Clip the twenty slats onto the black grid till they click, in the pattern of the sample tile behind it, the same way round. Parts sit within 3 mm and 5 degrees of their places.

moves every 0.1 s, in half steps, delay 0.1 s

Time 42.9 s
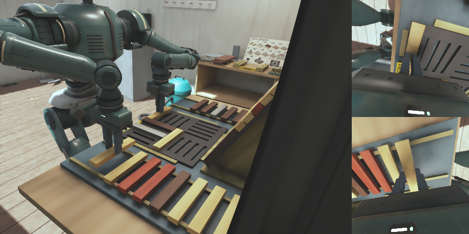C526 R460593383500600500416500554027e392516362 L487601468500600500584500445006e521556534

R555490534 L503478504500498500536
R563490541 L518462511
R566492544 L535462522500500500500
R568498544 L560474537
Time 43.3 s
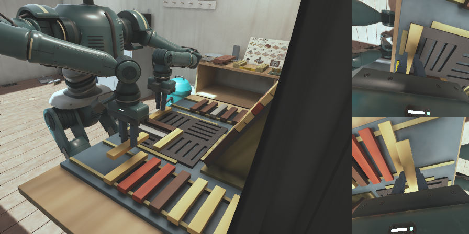C526 R471591389500600500416499554027e404515363 L489597469500600501584500446020e522554534

R568500544 L581482550
R568500546e575498530 L590490556
R568502544e572500533 L590496556
R565506542e568504536 L590500554498500500500
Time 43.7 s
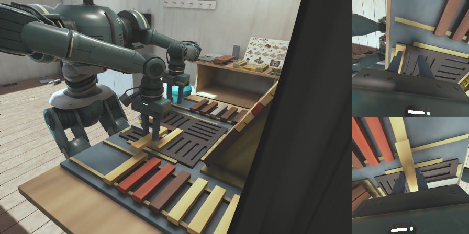C526 R486591399500600500416499554027e421515369 L505593479500600501584501446042e522548550

R565508542 L588502554
R558510538 L586506555
R547514532 L581508552
R530514521 L562510537
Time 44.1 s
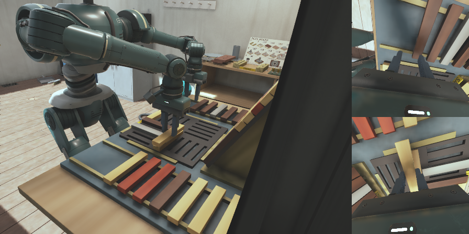C526 R500593408499600500416499554027e435517377 L524593491499600500584501446042e519543565

R516512511 L537508521
R507506503 L516504509
hold
hold
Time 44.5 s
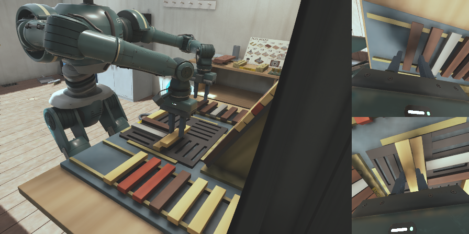C526 R504595412500600500416500554027e439519381 L533595497499600500584501446042e517542569

R500500500
R500502500 L500504500
R502516500 L500518500
R502528500 L500530500
R502526500 L500530500
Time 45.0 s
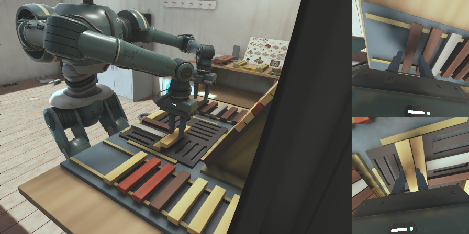C526 R505596412500600500416500554027e439519381 L533596497500600500584500446042e517542569

R500516500 L500524500
R500508500 L500514500
R500506500500498502510 L500506500
R500502500500498502507
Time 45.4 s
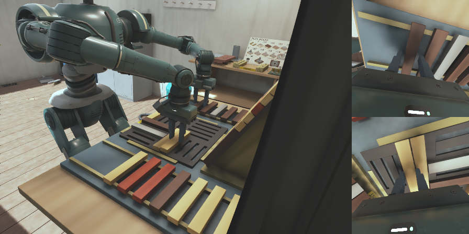C526 R505601412500600500416500554027e440522381 L533601497500600500584501446042e517544569

R498502500500500500500
hold
R500500500 L500500500500500500478
R500490500
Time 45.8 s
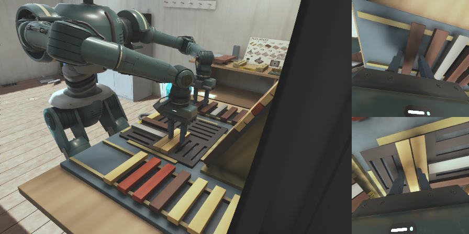C526 R505601412500600500415499553034e440522381 L533602497500600500584501446042e517544569

R500480500502500500474
R500482500
R500492500500502500500
R500502500 L500500500500500500492
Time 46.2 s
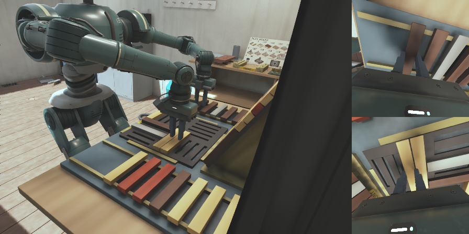C526 R505598412500600501415499553016e440520381 L533602497500600500584501446027e517544569

R500512500
R500522500
R500526500 L500496500500502500500
R500528500 L500472500500514500500
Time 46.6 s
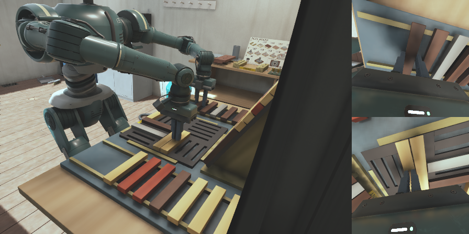C526 R505600412500600501416499554006e440522381 L533602497500600500584501446027e517544569

R500534500 L500448498500528500500
L494454489500536500500
R500530500 L485476476502538502500e511492484
R500504500 L472488459502538502500e518498464
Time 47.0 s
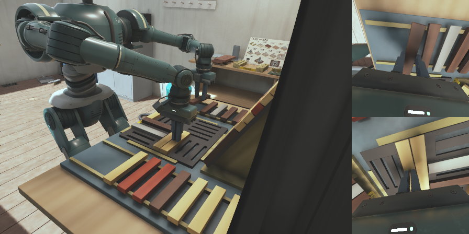C526 R505601412500600500416500554005e440522381 L532593496500600500573500432027e517541569

R498478498502500502537 L458490443500538500500
R490464492 L449492434500538500500
R480466481500500498500e476472482 L442494432500538500500
R464478462 L442500430500536500500
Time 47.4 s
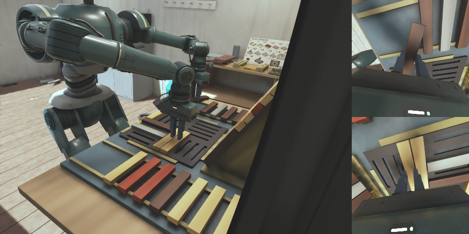C526 R504597411499600501416499554021e439520380 L524591485500600501550501414027e522542559

R451482446 L446500429500536500500
R442488440 L444500429500538500500
R439492436 L444500429498538500500
R439498434 L444500429498538500500
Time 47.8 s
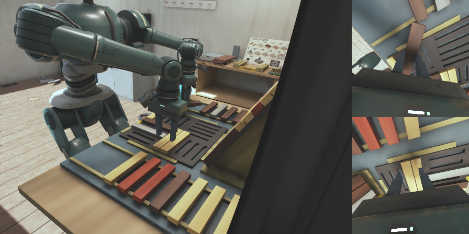C526 R494593401500600501416499554042e428516372 L512591469500600501524501403027e524544542

R439500434 L444500429500538500500
R437504435 L444500431500536500500
R437504437e431500479 L444500431500536500500
R447506445e440498485 L444502431498538500500
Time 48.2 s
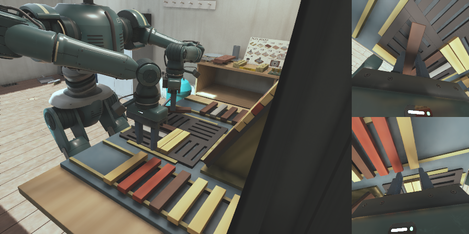C526 R481593386500600501416499554042e411516365 L500591454500600501495501400027e524545523

R459508455 L444504431498538500500
R472506469 L452508440500538500500
R482504483 L462514452500538500500
R493504493 L474518468498536500500
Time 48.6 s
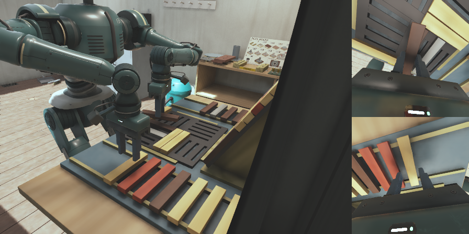C526 R471594376500600501416499554042e401517362 L488592439501600501467501406027e519545506

L484518481498534500500
L494512491500522500500
hold
hold
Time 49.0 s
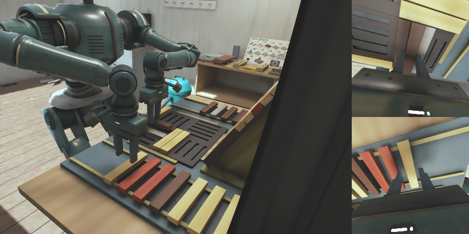C526 R470594375500600501416499554042e400517362 L484596434501600501446501416027e516546501

hold
hold
R500514500 L500514500
R500530500 L500528500
R500532500 L500528502
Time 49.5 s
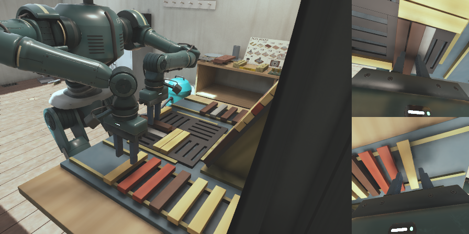C526 R470596375500600501416499554042e400518362 L484598434501600501446501416027e516546501

R500524500 L500516500
R500514500 L500508500
R500506500 L500504500500500500510
L500502500500500500507
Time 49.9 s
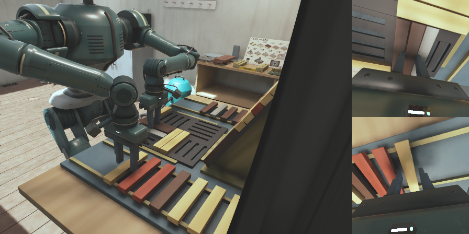C526 R470601375500600501416499554042e401520362 L484601434501600501446501416027e516548502

hold
L500502500
R500500500500498500478 L500500500500496500500
L500490500500484500500
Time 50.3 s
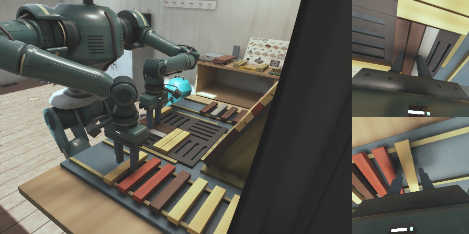C526 R470601375500600501416499554041e401520362 L484601434501600501446501416034e516548502

L500480500500472500474
L500482500500466500500
L500492500500464500500
R500500500500500500492 L500504500500464502500
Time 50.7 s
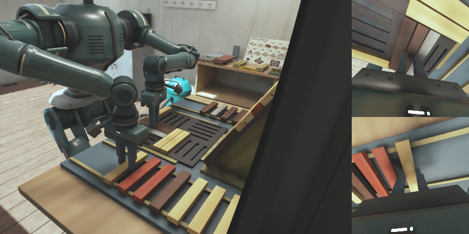C526 R470601375500600501415499553027e401520362 L484598434501600501465501406012e516548502

L500512500500466502500
L500520500502480500500
R500498500 L500526500
R500490500 L500528500500500500500
